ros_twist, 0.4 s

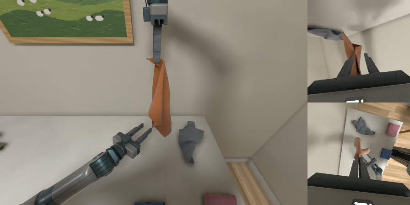R 619 -11 1354, 0 0 -100, -100 -7 0, 5. L 564 45 1002, 80 -57 -17, 58 82 0, 45. Base. Head 0 38. Camera 141 1 1512, 79 0 -62, 0 -100 0

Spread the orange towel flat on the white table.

right_twist: {linear: {x: 0.000, y: 0.000, z: 0.000}, angular: {x: 0.00, y: 0.00, z: 0.00}}
right_gripper: {position: 0.000}
left_twist: {linear: {x: 0.000, y: 0.000, z: 0.000}, angular: {x: 0.00, y: 0.00, z: 0.00}}
left_gripper: {position: 0.045}
cmd_vel: {linear: {x: 0.000, y: 0.000}, angular: {z: 0.000}}
head: {pan: 0.00, tilt: 0.00}
